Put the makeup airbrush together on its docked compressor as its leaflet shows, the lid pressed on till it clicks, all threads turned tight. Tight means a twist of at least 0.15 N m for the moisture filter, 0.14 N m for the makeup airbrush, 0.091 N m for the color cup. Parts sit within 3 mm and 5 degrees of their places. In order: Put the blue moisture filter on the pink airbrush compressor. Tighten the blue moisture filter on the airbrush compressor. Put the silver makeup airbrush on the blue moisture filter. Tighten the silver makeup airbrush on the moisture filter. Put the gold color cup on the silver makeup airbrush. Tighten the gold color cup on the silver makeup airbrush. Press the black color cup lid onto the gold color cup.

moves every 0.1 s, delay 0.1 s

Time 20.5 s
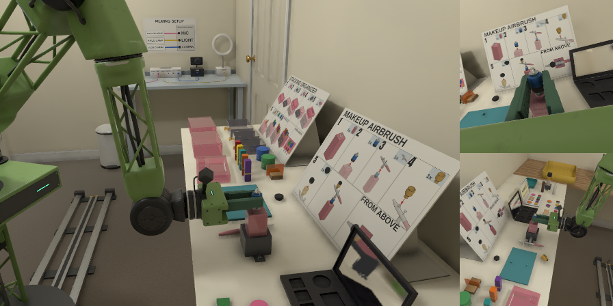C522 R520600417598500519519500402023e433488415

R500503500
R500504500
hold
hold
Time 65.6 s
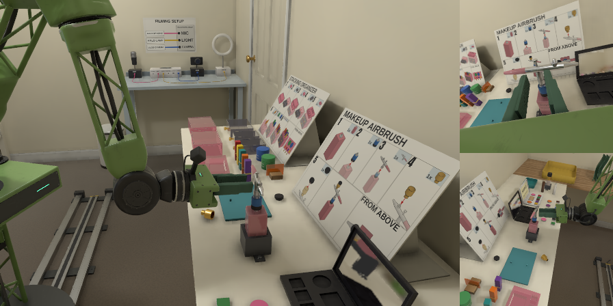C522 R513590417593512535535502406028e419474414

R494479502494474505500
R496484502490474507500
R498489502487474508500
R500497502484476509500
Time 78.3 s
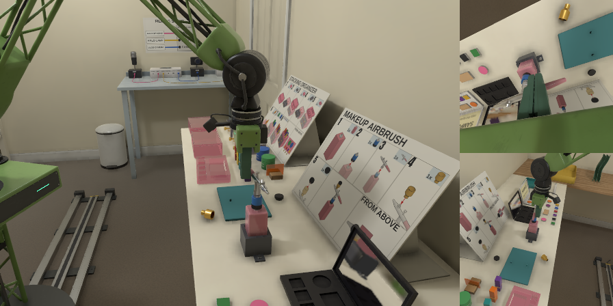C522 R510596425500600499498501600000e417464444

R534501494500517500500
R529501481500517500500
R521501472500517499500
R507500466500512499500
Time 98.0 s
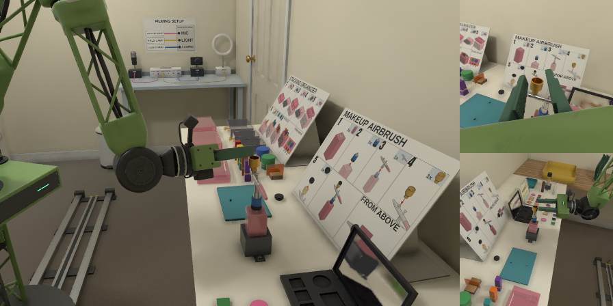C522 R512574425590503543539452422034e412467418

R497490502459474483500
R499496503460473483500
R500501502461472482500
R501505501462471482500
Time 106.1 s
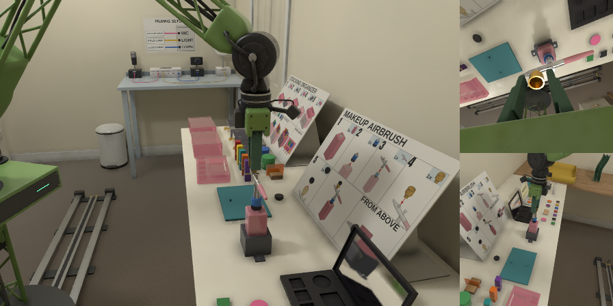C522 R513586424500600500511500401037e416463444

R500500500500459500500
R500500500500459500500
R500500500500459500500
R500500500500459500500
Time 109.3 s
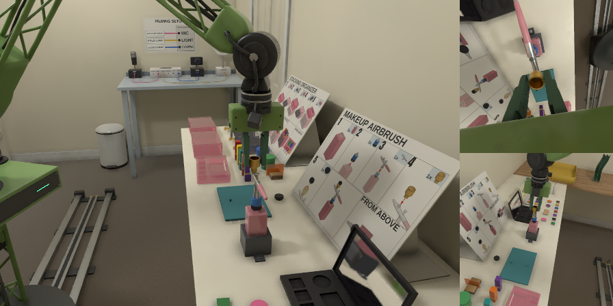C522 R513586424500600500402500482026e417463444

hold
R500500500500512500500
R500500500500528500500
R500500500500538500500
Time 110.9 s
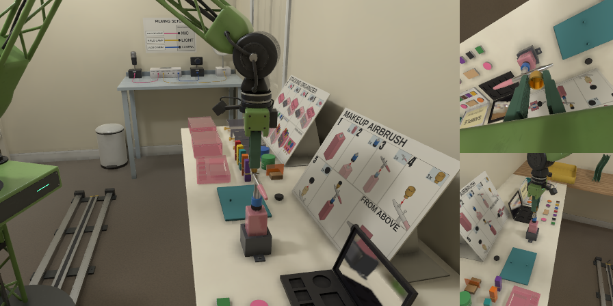C522 R513586424500600500509500600025e417463444

R500500500500541500500
R500500500500541500500
R500500500500541500500
R500500500500541500500
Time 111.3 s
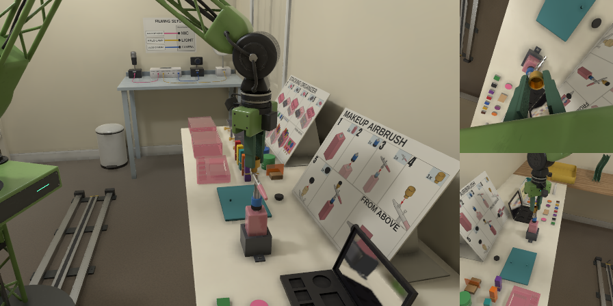C522 R513586424500600500564500577025e416463444

R500500500500541500500
R500500500500541500500
R500500500500540500500
R500500500500540500500
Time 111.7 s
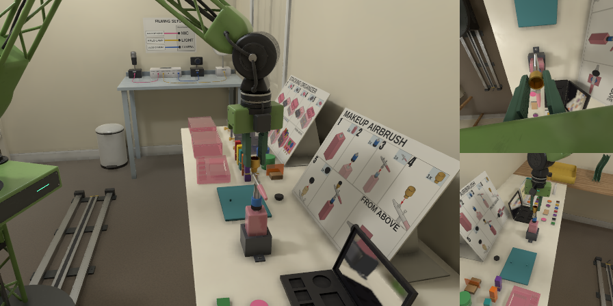C522 R513586424500600500597500526025e416463444

R500500500500541500500
R500500500500541500500
R500500500500541500500
R500500500500541500500
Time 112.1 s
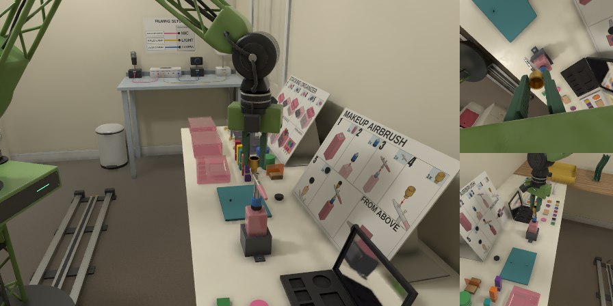C522 R513586424500600500594500467025e416463444

R500500500500541500500
R500500500500541500500
R500500500500541500500
R500500500500541500500
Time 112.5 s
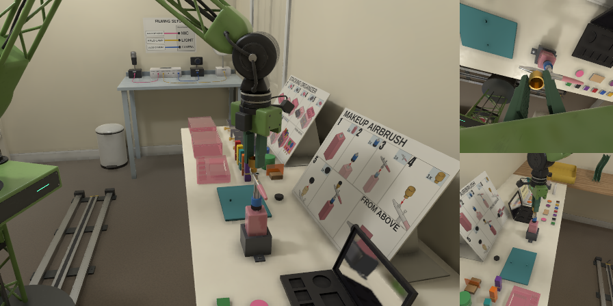C522 R513587424500600500564500424025e416463445

R500500500500541500500
R500500500500535500500
R500500500500519500500
hold
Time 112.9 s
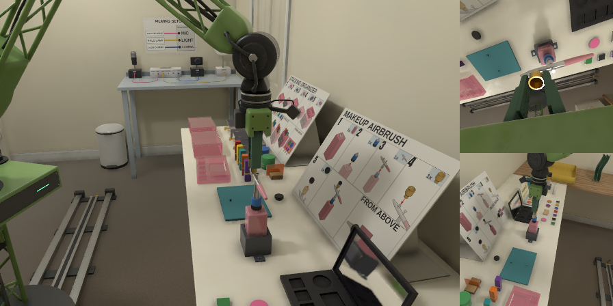C522 R513587424500600500505500400025e416463445

hold
R500500500500500500512
hold
hold
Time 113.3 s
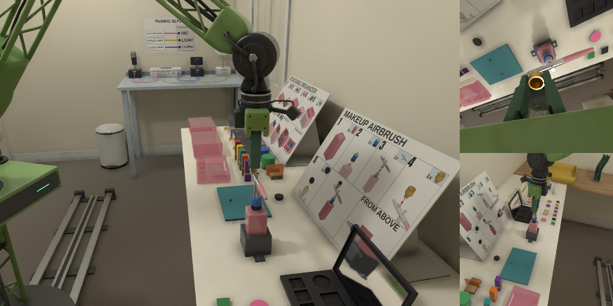C522 R513587424500600500500500400025e417463445

hold
R500500500500499500500
R500500500500486500500
R500500500500470500500
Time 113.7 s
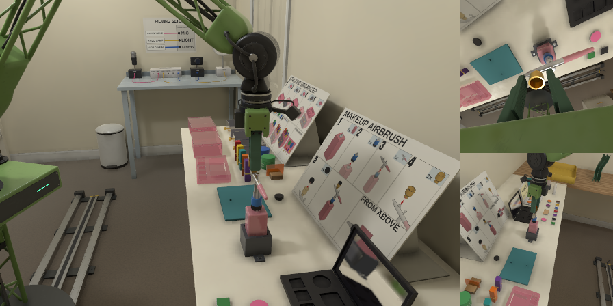C522 R513587424500600500500500400037e417463445

R500500500500461500500
R499500500500459500500
R500500500500459500500
R500500500500460500500
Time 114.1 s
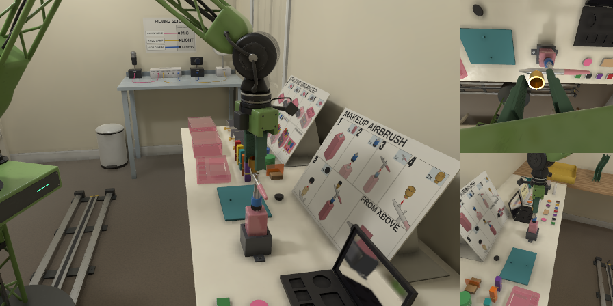C522 R513587424500600500549500413037e416463445

R500501500500460500500
R500500500500459500500
R500500500500459500500
R500500500500459500500
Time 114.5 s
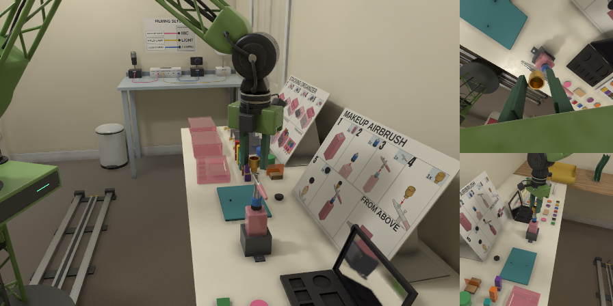C522 R513587424500600500590500456037e416463444

R500500500500459500500
R500500500500459500500
R500500500500459500500
R500500500500459500500
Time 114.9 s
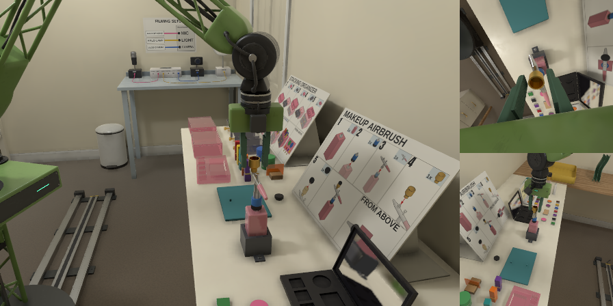C522 R513587424500600500599500516037e416463444

R500500500500459500500
R500500500500459500500
R500500499500459500500
R500500499500460500500
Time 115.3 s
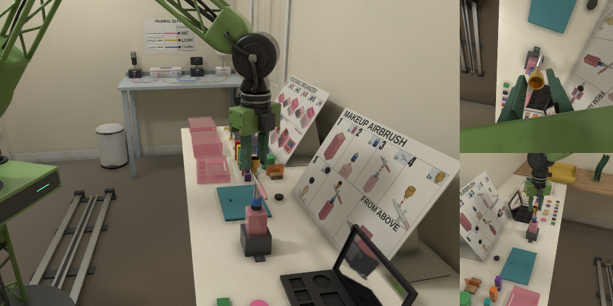C522 R513587424500600500572500570037e416463444

R500500500500460500500
R500500501500459500500
R500500500499459500500
R500500500499459500500
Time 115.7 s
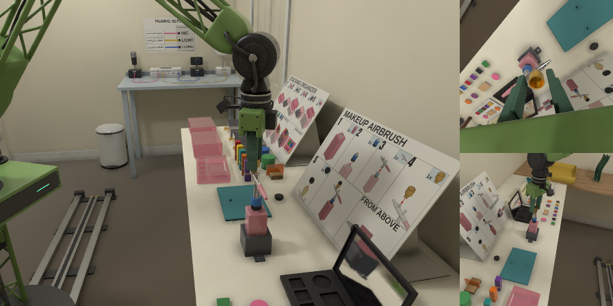C522 R513587424500600501520499598037e417463444

R500500500500459500500
R500500500500459500500
R500500500500459500500
R500500500500459500500
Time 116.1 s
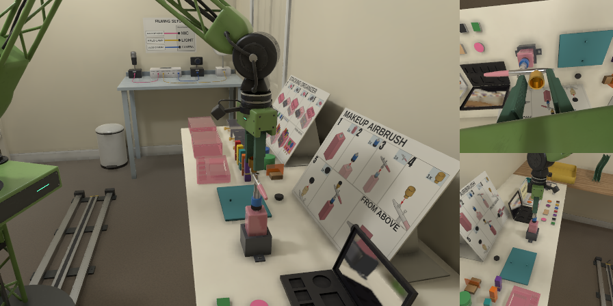C522 R513587424500600500460500592037e417463444

R500500500500459500500
R500500500500459500500
R500500500500460500500
R500500500500460500500
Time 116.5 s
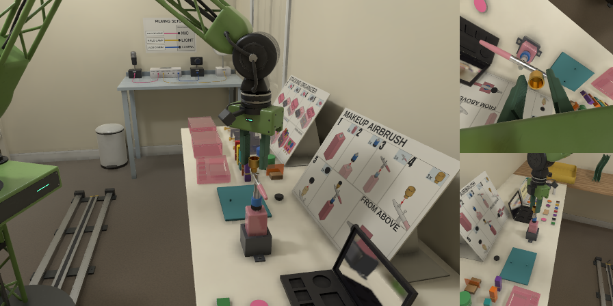C522 R513587424500600500415500552037e417463444

R500500500500459500500
R500500500500459500500
R500500500500467500463
R500500500500483500500
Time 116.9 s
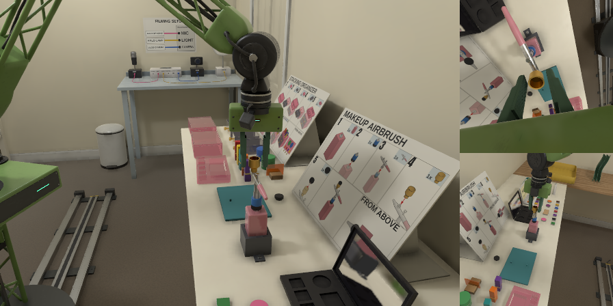C522 R513587424500600500400500495037e417463444

R500500500500495500500
hold
hold
hold
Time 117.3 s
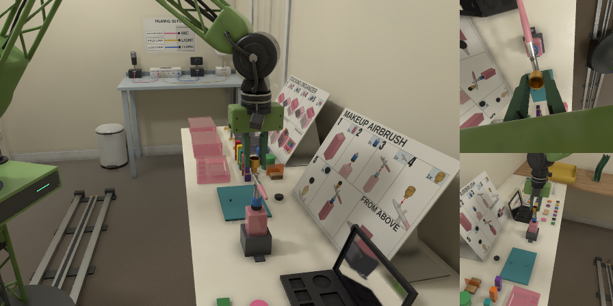C522 R513587424500600500402500479025e417463444

R500500500500508500500
R500500500500524500500
R500500500500536500500
R500500500500540500500
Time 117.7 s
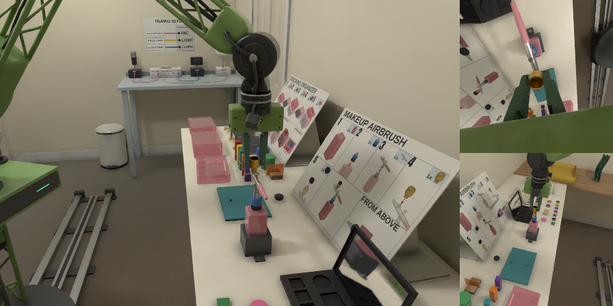C522 R513587424500600500400500495025e417463444

R500500500500541500500
R500500500500541500500
R500500500500541500500
R500500500500541500500
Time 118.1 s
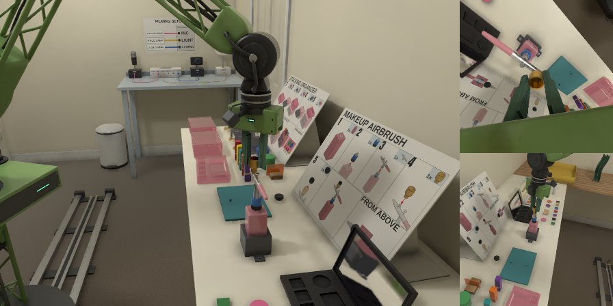C522 R513587424500600500415500552025e417463444

R500500500500541500500
R500500500500541500500
R500500500500541500500
R500500500500541500500
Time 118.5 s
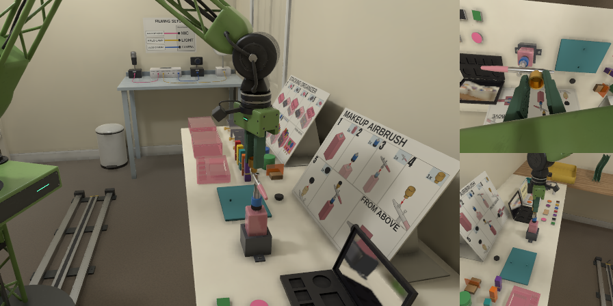C522 R513587424500600500460500592025e417463444

R500500500500540500500
R500500500500540500500
R500500500500541500500
R500500500500541500500
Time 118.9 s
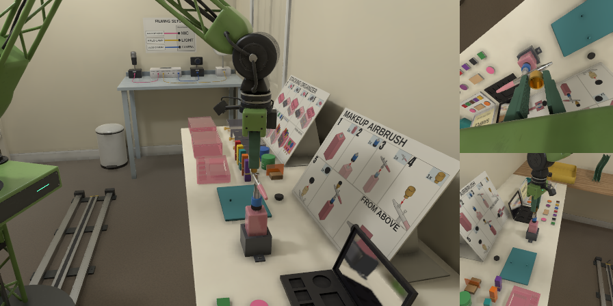C522 R513587424500600500519500598025e417463445

R500500500500541500500
R500500500500541500500
R500500500500541500500
R500500500500541500500
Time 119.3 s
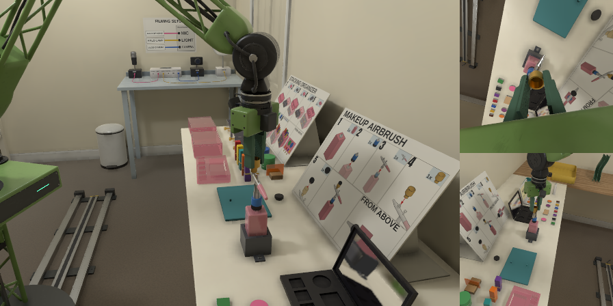C522 R513587424500600500572500570025e417463445

R500500500500541500500
R500500500500541500500
R500500500500541500500
R500500500500541500500
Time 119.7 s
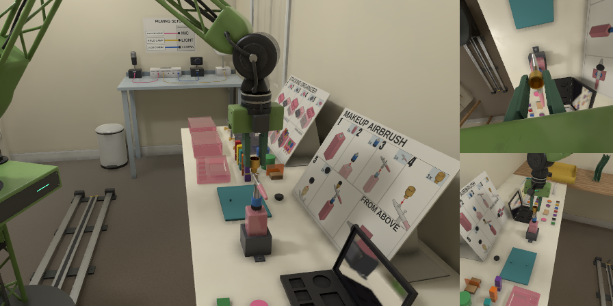C522 R513587424500600500599500516025e417463445

R500500500500541500500
R500500500500541500500
R500500500500541500500
R500500500500541500500
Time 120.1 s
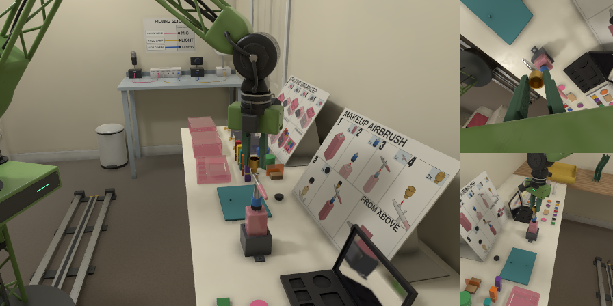C522 R513587424500600500590500457025e417463445

R500500500500541500500
R500500500500541500500
R500500500500541500500
R500500500500541500500
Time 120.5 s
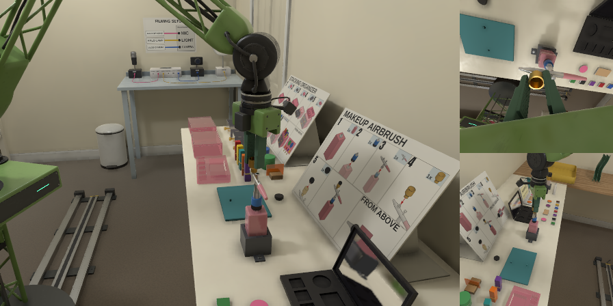C522 R513587424500600500549500413025e417463444

R500500500500538500500
R500500500500524500500
hold
hold
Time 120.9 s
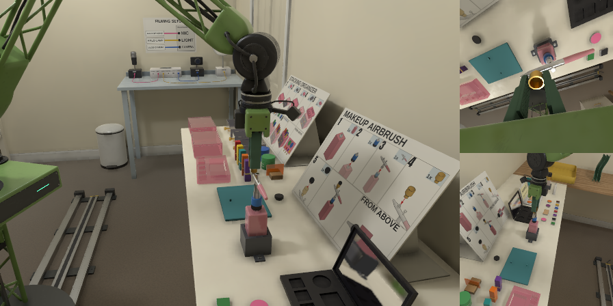C522 R513587424500600500501500400025e417463444

hold
R500500500500500500512
hold
hold
